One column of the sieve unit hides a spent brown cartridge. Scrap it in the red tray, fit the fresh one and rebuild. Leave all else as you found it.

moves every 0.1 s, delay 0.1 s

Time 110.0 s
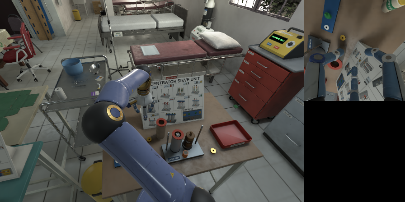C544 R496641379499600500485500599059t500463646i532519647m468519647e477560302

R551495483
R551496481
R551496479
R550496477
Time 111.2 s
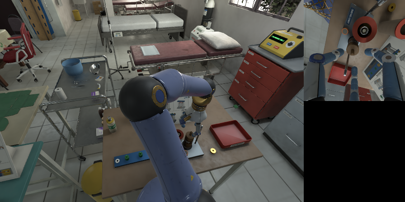C544 R551645355500600500487500599059t500462646i532519647m468519647e498547306

R500511500
hold
R500500500
hold
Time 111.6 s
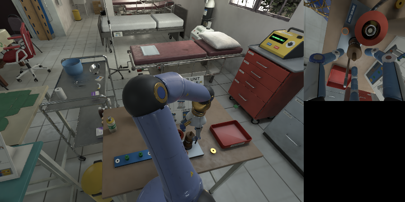C544 R552649355500600500487500599059t500462646i532519647m468519647e498548308

R500501500
R500509500
R500517500
R501520500
R500517500t500502500i497498500m502498500
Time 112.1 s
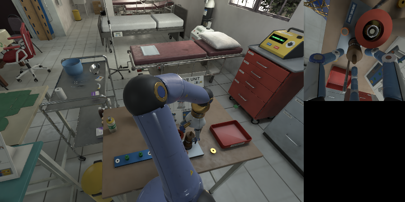C544 R552654355500600500487500599059t500462646i532519647m468519647e498550311

R500511500501499500500t500508500i492496500m507496500
Rt500501500i498499500m502499500
Rt500505499i493496498m507496498
R500499500500501501500t500503500i496498500m503498500
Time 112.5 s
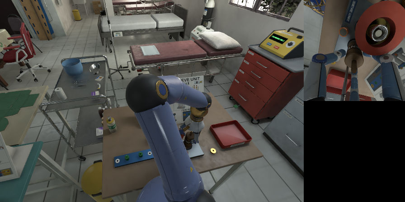C544 R552658355500600500486500599050t500466646i528516647m472517647e499550312

Ri496498500m503498500
Rt500500501i501500501m502499501
Rt500503499i495497498m504498499
Rt500507498i490494496m509495497
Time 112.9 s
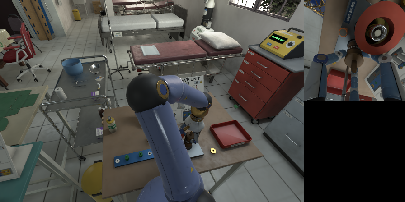C544 R552658355500600500487500599042t500470646i524514646m476514646e499550312

Rt500510496i486492494m512493494
Rm512493495e509493496
R500500499i488493495e522485491
Re528482488
Re529484489
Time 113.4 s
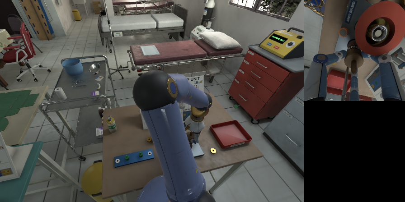C544 R551658355499600500487500599040t500471646i524514646m476514646e506545310

R500496500e524487489
R501488500e514489487
R500476500e506490482
R499462500e505487474
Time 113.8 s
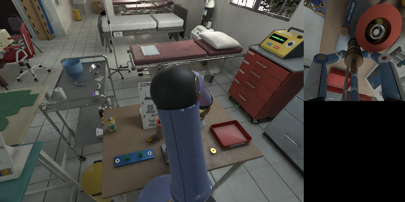C544 R552653355500600501487499599040t500470646i524514646m476514646e513540303

R500453500e508486469
R501448500e512486467
R500447500499500499500e516488467
R499446501e521489469
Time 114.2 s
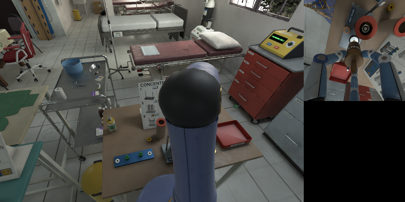C544 R552632355500600501487499599040t500470646i524514646m476514646e518534289

R500446500
R500450499e541493472
R500453499e557497475
R500452500
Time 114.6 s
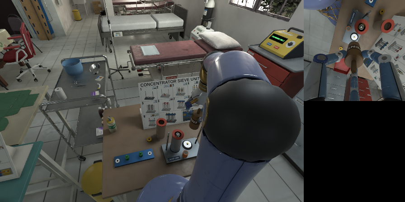C544 R551610355500600500486500599040t500470646i524514646m476514646e537531277

R502447500
R506449502
R515456504e493500509
R527482507e513503511
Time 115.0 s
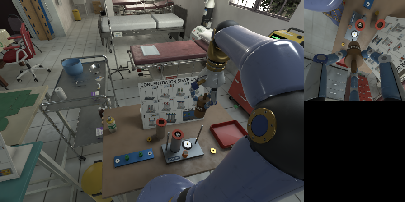C544 R555590356500600501487499599040t500470646i524514646m476514646e542531275

R536512510
R539532512
R537538512
R534538511
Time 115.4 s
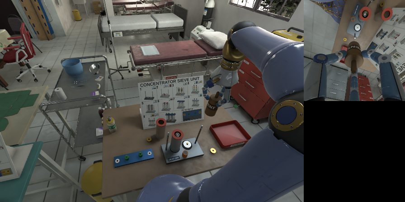C544 R570600360500600499487501599040t500470646i524514646m476514646e558536280

R535538511
R536539511
R535539511
R535538511e531521512
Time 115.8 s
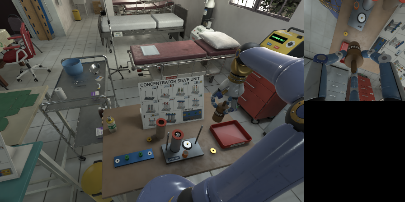C544 R585617365499600499487501599040t500470646i524514646m476514646e572543286

R535537511
R536538511
R535538510
R535538511
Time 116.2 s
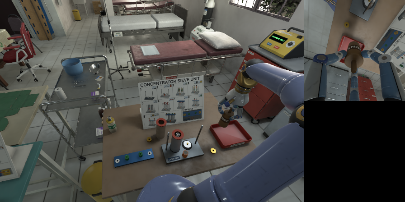C544 R600634370499600499487501599040t500470646i524514646m476514646e584553292

R536538511
R535536510e522529513
R531533509e520528511
R525525508
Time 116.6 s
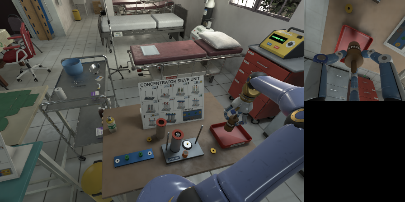C544 R614650374499600499487501599040t500470646i524514646m476514646e593566299

R517517506
R509508503
hold
hold
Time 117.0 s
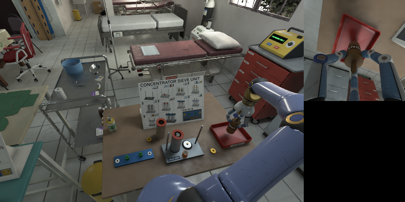C544 R619655376500600500487500599040t500470646i524514646m476514646e595570301

hold
Rm511492495
hold
R500500500
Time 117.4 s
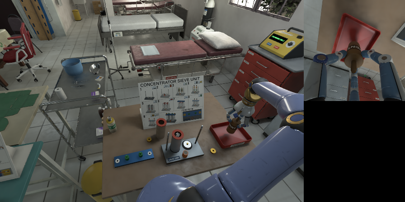C544 R619655376500600500487500599040t500470646i524514646m476513646e595570301

R500502500
R500504500
R500505500
R500505499
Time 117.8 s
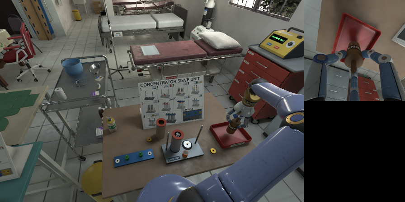C544 R619656376500600500487500599040t500470646i524514646m476513646e596570301

R500505499
R500504500
R500504500
R500505500
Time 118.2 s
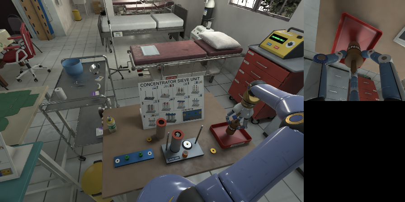C544 R619659376500600500487500599040t500470646i524514646m476513646e596571301

R500505500
R500505500
R499504500
R499504500
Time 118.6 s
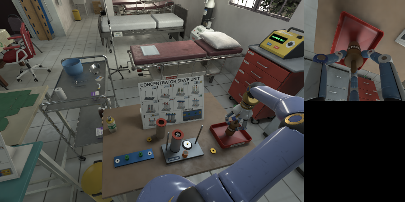C544 R619661376500600500487500599040t500470646i524514646m476513646e596572302

R500504500
R500505500
R500505500
R500504500
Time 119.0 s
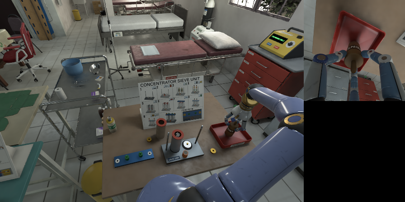C544 R619663376500600500487500599040t500470646i524514646m476513646e597573302

R500503500
R500503500
R500503500
R500503500
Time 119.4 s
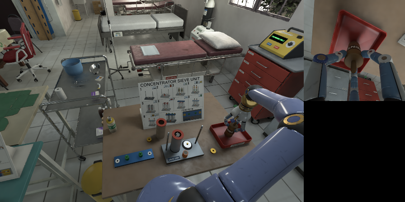C544 R619665376500600500487500599040t500470646i524514646m476513646e597574302

R499503500
R499503500
R500503500
R500499500i490493496m512494495
hold
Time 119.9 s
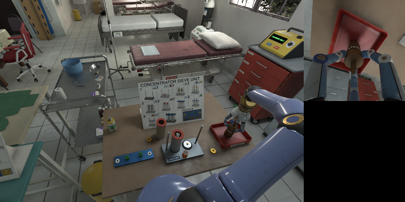C544 R619666376500600500487500599040t500470646i523513646m476513646e597574303

hold
hold
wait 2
Rt500505499i494497498m506496498
R500500500500499500500t500501500i499500500m501500500
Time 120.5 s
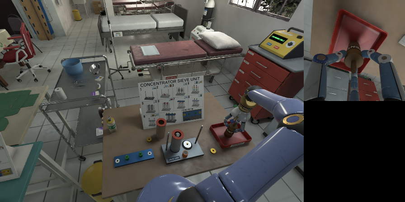C544 R619666376500600500487500599041t500470646i524513646m476514646e597574303

Rt500499500i501500500m499500500
R500499500500499500500t500499500i501501500m499501500
R500499500500499500500t500498500i502501500m499501500
R500498500500499500500t500498500i502501500m498501500
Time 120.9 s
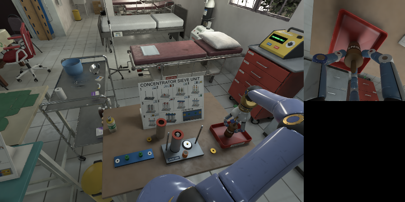C544 R619665376500600500485500599045t500468646i526514646m474515646e597574303

R499491499500499500500t500492500i508505500m493504500
R499480500t500493500i508505500m492504500
R500466500m494504500
R499456500
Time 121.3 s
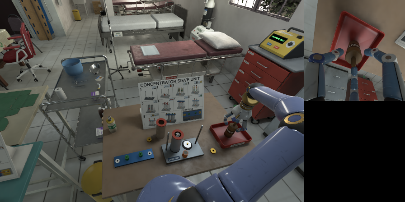C544 R619657376500600500484500599061t500461646i533519646m467519646e595570301

R487455500
R474461501e486479494
R460476502e486481495
R451492503
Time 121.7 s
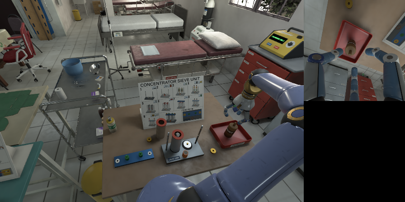C544 R609642376501600500484500599063t500460646i534520646m466520646e589561299

R446500503
R445501503
R445501503
R446501503500501501500e484490505
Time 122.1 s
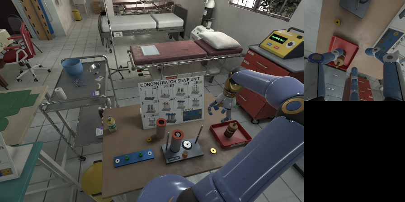C544 R586642377501600500484500599063t500460646i534520646m466520646e581554300

R445501503e485491506
R446500502e483492508
R446500503e482493509
R446501503e482495511
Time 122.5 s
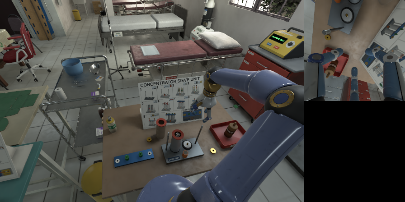C544 R562642378500600500485500599063t500460646i534520646m466520646e573550303

R446501503t500503500i495497500m504497500e482495513
R445501503t500501500i500500501m500500501e482497514
R445501503i501500500e481499515
R446501503i502501500e480500515
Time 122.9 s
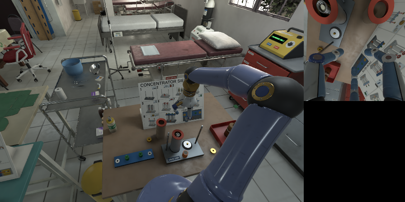C544 R539643380500600500485500599061t500462646i533519647m467519647e565548309

R446500503m499500500e480501516
R446500503e480503518
R446501503500501500500e478504519
R445501503e477505519
